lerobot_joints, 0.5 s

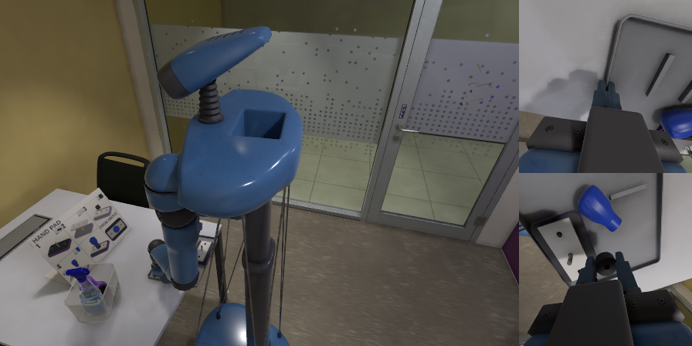R joints 4 -31 115 -1 -72 -86, 278 -233 94, 20 -3 -98, 97 -14 20, 33. L joints -43 3 74 0 -76 40, 338 -23 19, 0 0 -100, -5 -100 0, 3. Torso joints 801. Base. Camera -252 834 1281, 13 -82 -56, -99 -16 0
{"right_j1.pos": 4.1, "right_j2.pos": -31.2, "right_j3.pos": 114.6, "right_j4.pos": -0.9, "right_j5.pos": -71.9, "right_j6.pos": -85.8, "right_grip.pos": 35, "left_j1.pos": -42.7, "left_j2.pos": 2.5, "left_j3.pos": 73.6, "left_j4.pos": 0.0, "left_j5.pos": -76.4, "left_j6.pos": 40.0, "left_grip.pos": 3, "t1.pos": 801.4, "forward.pos": 0.0, "left.pos": 0.0, "turn_left.pos": 0.0}

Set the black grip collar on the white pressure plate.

{"right_j1.pos": 4.1, "right_j2.pos": -31.2, "right_j3.pos": 114.5, "right_j4.pos": -0.8, "right_j5.pos": -72.0, "right_j6.pos": -85.9, "right_grip.pos": 29, "left_j1.pos": -39.7, "left_j2.pos": 9.5, "left_j3.pos": 65.0, "left_j4.pos": 0.0, "left_j5.pos": -74.8, "left_j6.pos": 34.7, "left_grip.pos": 4, "t1.pos": 801.4, "forward.pos": 0.0, "left.pos": 0.0, "turn_left.pos": 0.0}
